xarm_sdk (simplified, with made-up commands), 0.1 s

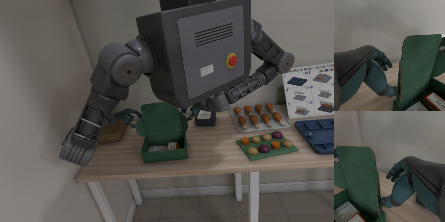R 281 -113 178, 48 50 -72, 87 -35 34, 52, tips 15 13 124, 24 80 126, 6 80 125, -10 40 66. L 445 101 178, -35 -59 -73, -56 75 -34, 53, tips 14 -13 124, 24 -81 126, 6 -80 125, -10 -40 66. Base. Camera -523 441 680, 79 -44 -42, -55 -82 -18
right.set_servo_cartesian([281.5, -112.9, 177.8, 154.6, -37.0, 84.0])
right.set_gripper_position(461)
right.move_thumb(14.9, 13.1, 124.5)
right.move_index(23.8, 80.0, 125.6)
right.move_middle(6.3, 80.3, 125.5)
right.move_ring(-10.3, 39.9, 65.9)
left.set_servo_cartesian([444.7, 101.2, 177.5, -155.0, -36.6, -158.8])
left.set_gripper_position(467)
left.move_thumb(14.5, -12.9, 124.0)
left.move_index(23.7, -80.8, 125.6)
left.move_middle(6.1, -80.4, 125.4)
left.move_ring(-9.9, -40.4, 66.0)
base.move(0.0, 0.0, 0.0)

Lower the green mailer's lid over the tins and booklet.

right.set_servo_cartesian([285.3, -92.2, 178.8, 154.7, -37.0, 83.9])
right.set_gripper_position(460)
right.move_thumb(15.3, 13.1, 124.5)
right.move_index(23.8, 79.7, 125.7)
right.move_middle(6.3, 80.4, 125.5)
right.move_ring(-10.3, 40.0, 66.0)
left.set_servo_cartesian([425.8, 93.9, 179.5, -154.9, -36.7, -158.8])
left.set_gripper_position(471)
left.move_thumb(14.7, -12.8, 124.0)
left.move_index(23.7, -80.6, 125.6)
left.move_middle(6.1, -80.4, 125.3)
left.move_ring(-9.9, -40.4, 66.1)
base.move(0.1, 0.0, 0.0)
